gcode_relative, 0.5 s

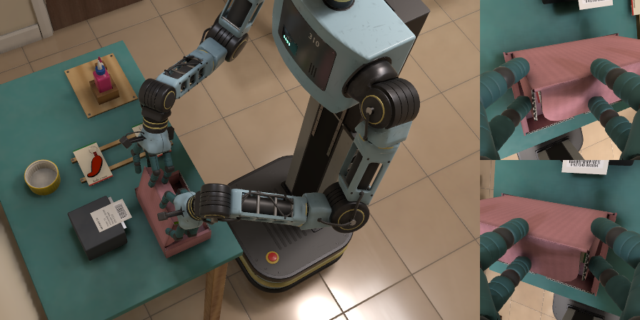R 497 -35 168, 32 37 -87, 13 -93 -35, 48, tips 19 -32 131, 19 32 131, -19 33 131, -19 -34 131. L 504 95 168, 27 -41 -87, -23 -91 35, 47, tips 18 31 131, 19 -32 131, -19 -33 131, -19 33 131. Base. Camera 757 658 1574, -30 -39 -87, -86 51 7

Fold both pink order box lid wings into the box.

T1 G91 G1 X-30.7 Y3.1 Z-19.9 A-2.2 B-13.9 C3.0 S48.4
T1 M100 (ring) 0.0 1.9 -0.5
T2 G91 G1 X-31.0 Y0.3 Z-19.7 A0.8 B-13.9 C-2.8 S48.2
T2 M100 (middle) 0.0 1.3 -0.1
T2 M100 (ring) 0.0 -1.4 0.0
